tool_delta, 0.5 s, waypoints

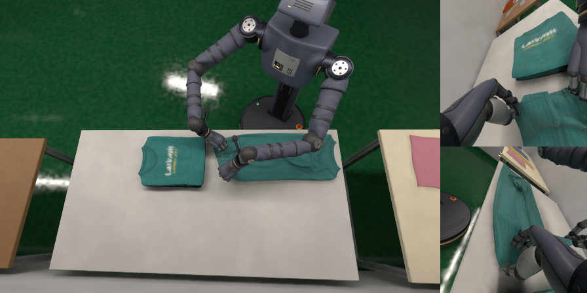R -87 1273 480, 0 100 0, 92 0 -39, 43, tips 15 18 125, 21 75 126, 4 76 126, -13 76 122, -28 78 109. L -42 1201 296, 0 100 0, 91 0 41, 0, tips 15 -38 125, 22 -51 126, 6 -52 126, -12 -47 122, -28 -49 109. Base. Camera 2107, -6 94 34, 100 6 0

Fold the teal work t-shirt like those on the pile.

R499500512500500500501i500500500m500500501r500500500l500500500 L500500500t506461478i497522490m499514493r500499500l500500500 B500500500
